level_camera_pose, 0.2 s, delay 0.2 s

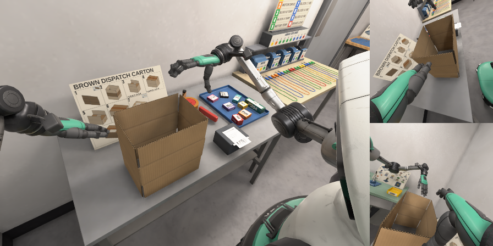R 47 343 577, -36 83 -42, -81 -51 -30, 96, tips 15 -36 107, 21 130 107, 4 130 108, -12 131 105, -31 125 83. L -251 418 316, 4 98 -19, -38 -17 -91, 29, tips 55 -104 74, 27 -143 97, 4 -154 102, -18 -145 97, -40 -120 88. Base. Camera 692, 5 66 75, 100 -7 0
R512586394464583458419449470096t500500500i500500500m500500500r500500500l500500500 L437605329504598481462483409029t500500500i500500500m500500500r500500500l500500500 B500500500

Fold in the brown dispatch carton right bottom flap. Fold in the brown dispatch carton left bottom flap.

R503599389453582468431443455096 L439607329493599491448488415030t500500501m500501501r500500499l499498497
